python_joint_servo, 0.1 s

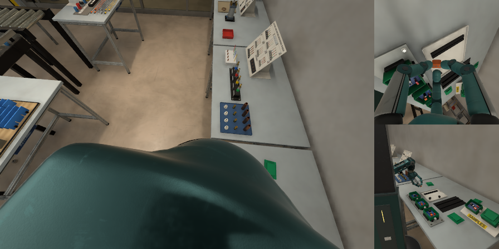R joints 70 -10 120 12 -109 50, 164 -286 101, -12 -52 -84, -43 -74 52, 15, tips 0 -18 153, 16 9 152, -9 5 149. Torso joints 836. Base. Camera 85 27 859, 39 19 -90, 43 -90 0
arm.servo_j([1.214, -0.180, 2.092, 0.215, -1.906, 0.865])
arm.gripper.move(0.015)
arm.move_thumb(0.000, -0.018, 0.153)
arm.move_index(0.016, 0.009, 0.152)
arm.move_middle(-0.009, 0.005, 0.149)
torso.move(0.836)
base.move(0.000, 0.000, 0.000)

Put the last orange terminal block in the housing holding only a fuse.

arm.servo_j([1.173, -0.230, 2.127, 0.041, -1.947, 0.608])
arm.gripper.move(0.000)
arm.move_thumb(0.000, -0.013, 0.150)
arm.move_index(0.009, 0.005, 0.149)
